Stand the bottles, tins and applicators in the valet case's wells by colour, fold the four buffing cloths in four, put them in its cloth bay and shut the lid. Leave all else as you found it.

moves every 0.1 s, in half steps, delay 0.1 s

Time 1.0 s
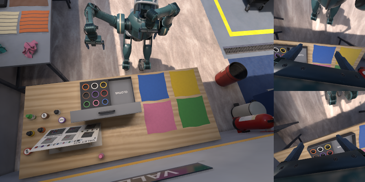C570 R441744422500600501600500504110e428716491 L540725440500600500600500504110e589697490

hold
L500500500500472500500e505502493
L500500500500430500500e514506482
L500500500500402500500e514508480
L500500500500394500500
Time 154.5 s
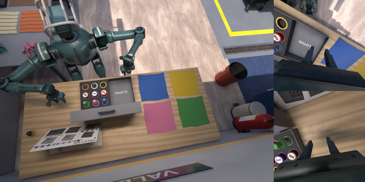C570 R371786315502598482400501492046e295741339 L504772383500600500591500541036e527728454

R423504431498508500500
R423504433498508500500
R423504433498506500500
R425504432498506502500
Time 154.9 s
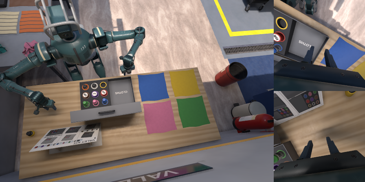C570 R355787300501598481400501497046e287741347 L504772383500600500591500541036e527728454

R425506430500508502500
R425506430500508500500
R423504433498508500500
R423504433496506500500
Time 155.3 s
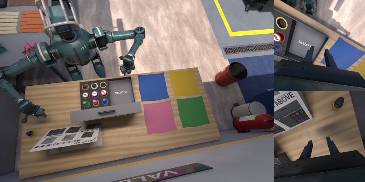C570 R339788286500598481400501503046e285741349 L504772383500600500591500541036e527728454

R427506432498506500500
R436510439498506500500e507496491 Le500502500
R449514448498504500500
R456516451498504500500
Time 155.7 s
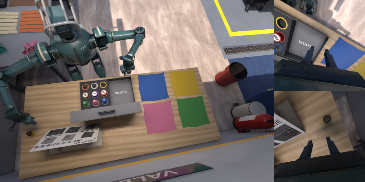C570 R324790272499598480400501507046e287741347 L504772383500600500591500540036e527728454

R460524452
R466532452
R470536455
R480530466
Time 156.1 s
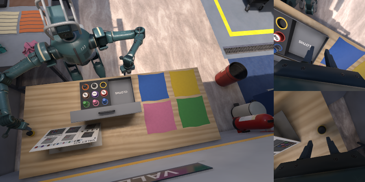C570 R316795262499598480400501508046e291742343 L504772383500600500591500541036e527728454

R487520477
R495510489
R498504496
hold
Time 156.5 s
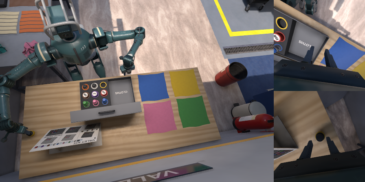C570 R314799258499598480400501508046e293743341 L504772383500600500591500541036e527728454

hold
R500508500
R500518500500500502500
R498530498
R498538496
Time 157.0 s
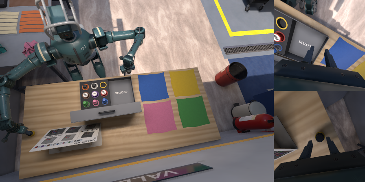C570 R314802258498598480400500508046e293744341 L504772383500600500591500541036e527728454

R498544496
R500542498
R502532498498502500500
R500520498
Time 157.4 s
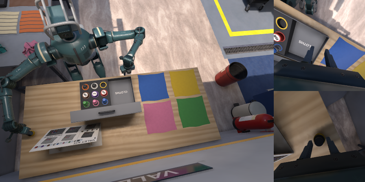C570 R313810257498598480400500508046e294747340 L504772383500600500591500541036e527728454

hold
R500502500
hold
R500500500500500500497
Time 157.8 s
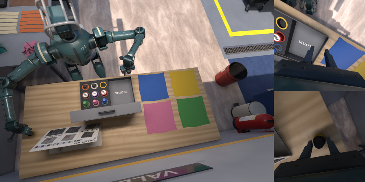C570 R313812257498598479400500509046e294747340 L504772383500600500591500541036e527728454

R500500500500500500496
hold
R500500500500500500497
hold
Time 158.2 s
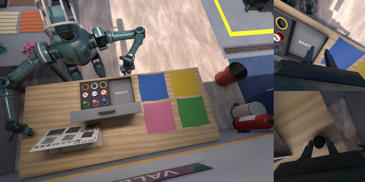C570 R313812257498598479400500509039e294747340 L504772383500600500591500541036e527728454

R500500500500500500497
hold
R500500500500500500497
hold
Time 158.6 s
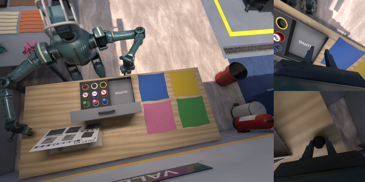C570 R313812257498598479400500509033e294747340 L504772383500600500591500541036e527728454

R500500500500500500497
hold
R500500500500500500497
hold
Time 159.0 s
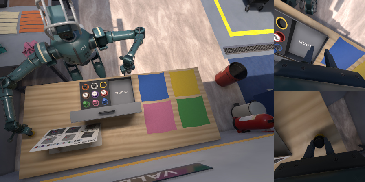C570 R313812257498598479400500509028e294747340 L504772383500600500591500541036e527728454

R500502500500500500497
hold
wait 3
R500488500
R502472502
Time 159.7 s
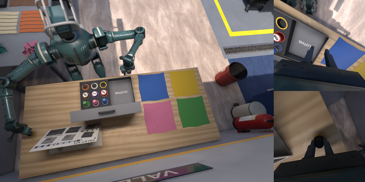C570 R313811257498598479400500509026e294747340 L504772383500600500591500541036e527728454

R502450504
R507438509
R517440520502498500500
R530450535502496500500
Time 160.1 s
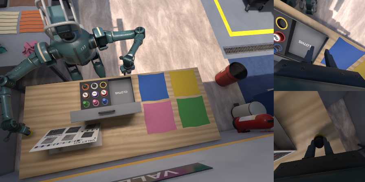C570 R315800259498598479400500509026e292744342 L504772383500600500591500541036e527728454

R547462553500494500500
R560472567500494500500
R567476575500492500500
R570478576500492500500
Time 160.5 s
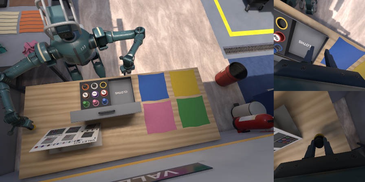C570 R327793272499598479400500504026e287742347 L504772383500600500591500541036e527728454

R568480577502492500500
R568480577502492500500e491490509
R570478576502492500500e496492502
R570478576502494500500e502494496
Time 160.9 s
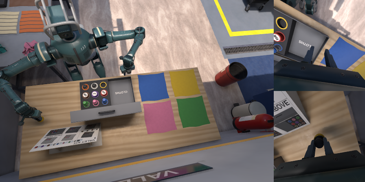C570 R341788289499598479400499498026e285740350 L504772383500600500591500540036e527728454

R572482576502494498500e507498489
R575484574500492498500e512498482
R577490569500492500500e523500471
R581494567502494500500e533498460
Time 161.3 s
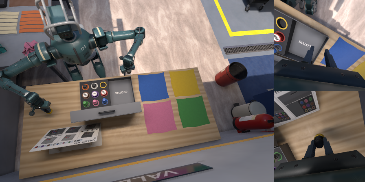C570 R356785304501598479400499493026e288740346 L504772383500600500591500541036e527728454

R584498564502494500500e543500453
R584500562502494500500e552500447
R584500562500494500500e562500446
R584500562500494500500e572498443
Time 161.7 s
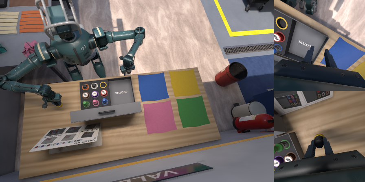C570 R374785318501598479401499489026e299740336 L504772383500600500591500541036e527728454

R584500562502494498500
R586500562502494498500
R586500562500494500500
R586500562500494500500
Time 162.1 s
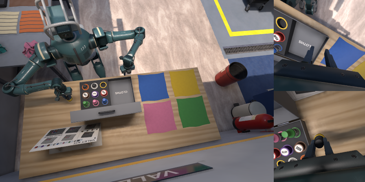C570 R391785331503598479401499485026e318740324 L504772383500600500591500541036e527728454

R584500560500494500500
R584500560502494500500e612490477
R584500560502494500500
R586500560500494498500
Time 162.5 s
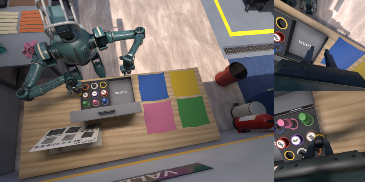C570 R409784344503598480402499481026e342738319 L504772383500600500591500541036e527728454

R588504558500492498500e609474503
R589504556500492500500e610468513
R591504552500492500500e605482520
R593506549502492500500
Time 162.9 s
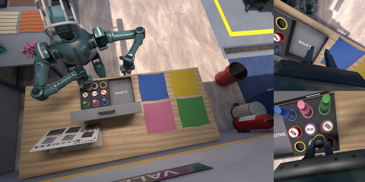C570 R428785355504598480403499475026e366734321 L504772383500600500591500541036e527728454

R593506549500492498500
R588508548500492498500
R571512540500492498500
R552520528
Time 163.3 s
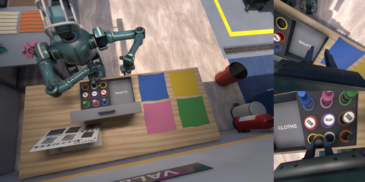C570 R446787365505598480405499470026e385735328 L504772383500600500591500541036e527728454

R530530515
R515538506500498500500
R504534502
R500522500
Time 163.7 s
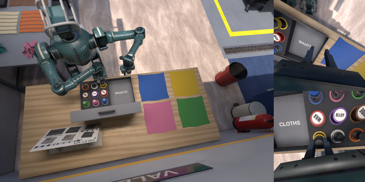C570 R450794367505598480405499469026e389739331 L504772383500600500591500540036e527728454

R500510500
hold
hold
hold
R500506498
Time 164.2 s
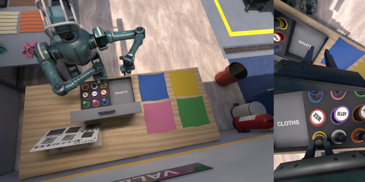C570 R450795367506598480405499469026e389739331 L504772383500600500591500541036e527728454

R502514498
R502514498
R502508500
R500510500
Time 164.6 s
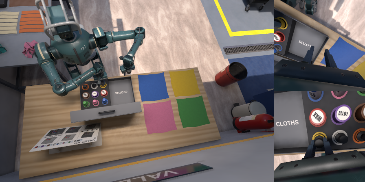C570 R450798367506598480405499469026e389741331 L504772383500600500591500541036e527728454

R500516500
R500518500
R500518500
R500516500
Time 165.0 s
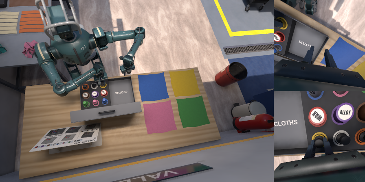C570 R450801367506598480405499469026e389742331 L504772383500600500591500541036e527728454

R500512500
R500506500
hold
hold
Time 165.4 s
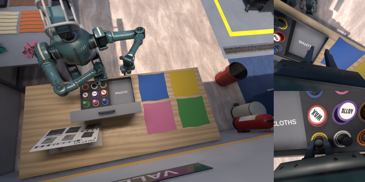C570 R450803367506598480405499469026e389743331 L504772383500600500591500541036e527728454

R500500500500500500522
hold
hold
hold
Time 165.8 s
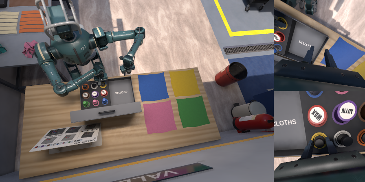C570 R450803367506598480405499469048e389743331 L504772383500600500591500541036e527728454

R500496500
R500484502
R498466504
R499446506
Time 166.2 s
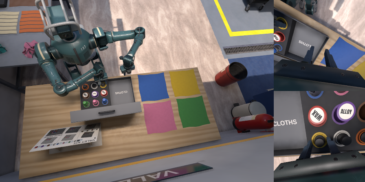C570 R450799367506598480405499469048e389742331 L504772383500600500591500541036e527728454

R499430506
R499424506e500452502
R497426508e500458502
R499442506e500466504
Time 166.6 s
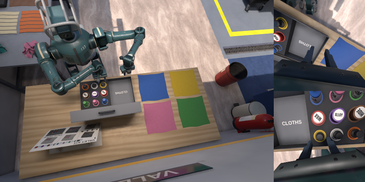C570 R450784369506598480405499468048e389733331 L504772383500600500591500541036e527728454

R500462504e500482502
R500482502e500490502
Re500496500
R500500500
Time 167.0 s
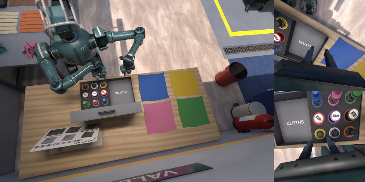C570 R450779369506598480405499469048e390730332 L504772383500600500591500541036e527728454

hold
hold
B500501500
B500503499
B501506499
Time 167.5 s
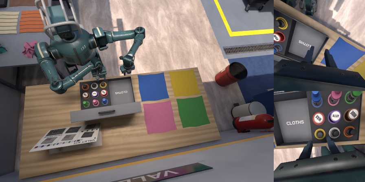C570 R450779369506598480405499469048e390730332 L504772383500600500591500540036e528728454

B502508498
B502510498
B502512497
B502514497
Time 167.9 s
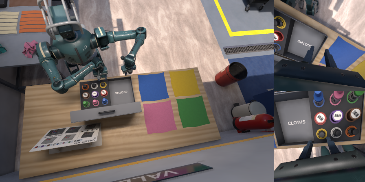C570 R453779370506598480405499469048e393730333 L507772383500600500592500540036e532728454

B503516496
B503518495
B503520495
B504522495
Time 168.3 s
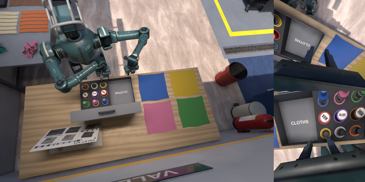C570 R459779371505598480405499470048e399730335 L514772384500600500592500539036e539728454

B504524494
B505526494
B505528494
B505530493
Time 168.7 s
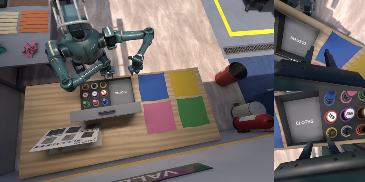C570 R469779373505598480404499472048e408730338 L523772384500600500593500537036e550728454

B505531492
B506532492
B506533492
B506535492
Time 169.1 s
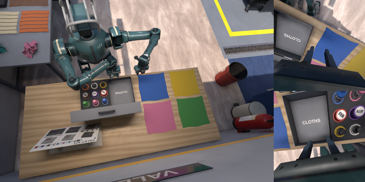C570 R480779374505598480403499474048e419730341 L535772385500600500594500535036e564728454

B506537492
B506538491
B507538491
B507539490
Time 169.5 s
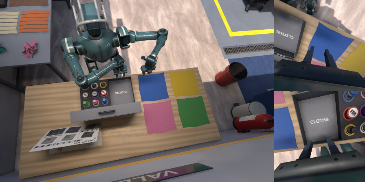C570 R494779376504598480403499477048e433730344 L549772385500600500594500533036e580728454

B507539490
B507540490
B507541491
B507542491
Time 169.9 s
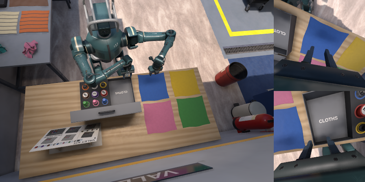C570 R509779378504598479402499479048e447730348 L564772385500600500595500530036e598728453

B507542490
B508542490
B508541490
B507541490
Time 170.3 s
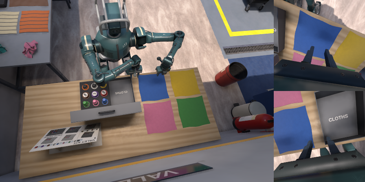C570 R525779379503598479402499482048e462730351 L580772385500600500596500527036e616728451

B507541490
B507541490
B507541490
B507540491
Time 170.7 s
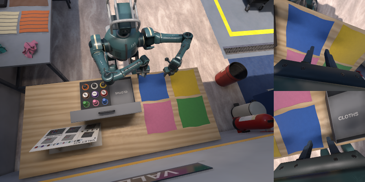C570 R540779379502598479401499485048e477730353 L596772384500600500597500524036e633728449

B507539491
B507538491
B507537491
B507537491
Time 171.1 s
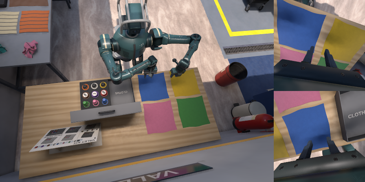C570 R555779380502598479401499488048e490730355 L611772382500600500598500522036e650728447

B506536491
B506534492
B505532493
B505531493
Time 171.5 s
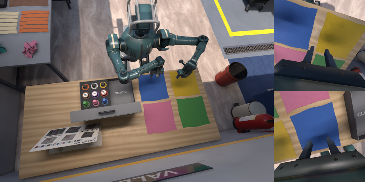C570 R569779379501598479400499490048e503730356 L624772381500600500598500519036e664728444

B505530493
B505528493
B505526493
B505525494
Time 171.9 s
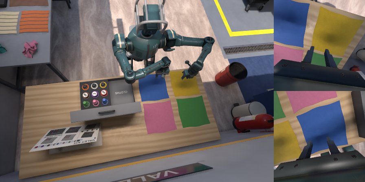C570 R580779379501598479400499492048e513730357 L635772379500600500598500517036e676728442

B504523495
B503521495
B503519495
B503517496
